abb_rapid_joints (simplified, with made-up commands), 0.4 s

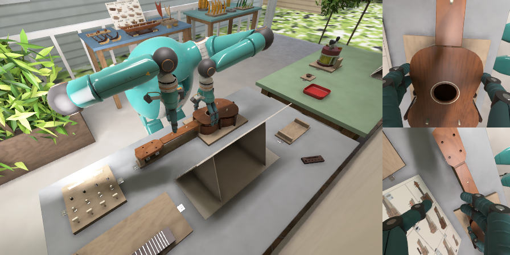R joints 122 78 -63 117 114 -102 -83, 424 -193 196, 0 0 -100, -90 43 0, 48, tips 0 -33 145, 12 32 147, -12 32 147. L joints 133 49 -85 123 -74 78 -80, 360 17 86, -1 -1 -100, -100 0 1, 117, tips 0 68 146, 12 -66 147, -12 -66 147. Torso joints 367. Base. Camera 876 -440 646, -59 43 -68, 61 79 -3
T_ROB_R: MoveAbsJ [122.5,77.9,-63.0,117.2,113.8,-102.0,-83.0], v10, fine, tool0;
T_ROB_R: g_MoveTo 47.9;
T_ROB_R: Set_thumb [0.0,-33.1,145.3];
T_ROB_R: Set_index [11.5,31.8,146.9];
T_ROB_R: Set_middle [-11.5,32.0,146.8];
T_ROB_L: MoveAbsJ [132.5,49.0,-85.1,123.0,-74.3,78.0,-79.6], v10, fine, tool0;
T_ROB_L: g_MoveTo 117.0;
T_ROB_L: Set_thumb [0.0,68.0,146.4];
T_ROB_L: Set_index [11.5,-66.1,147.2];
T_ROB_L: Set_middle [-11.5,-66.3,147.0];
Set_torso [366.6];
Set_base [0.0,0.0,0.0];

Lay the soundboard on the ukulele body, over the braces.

T_ROB_R: g_MoveTo 48.4;
T_ROB_R: Set_thumb [0.0,-33.0,145.3];
T_ROB_R: Set_index [11.5,32.4,146.9];
T_ROB_R: Set_middle [-11.5,32.5,146.8];
T_ROB_L: MoveAbsJ [131.4,48.7,-86.0,123.3,-76.0,77.3,-79.1], v30, fine, tool0;
T_ROB_L: g_MoveTo 102.6;
T_ROB_L: Set_thumb [0.0,51.2,149.4];
T_ROB_L: Set_index [11.5,-52.4,150.1];
T_ROB_L: Set_middle [-11.5,-52.5,149.8];
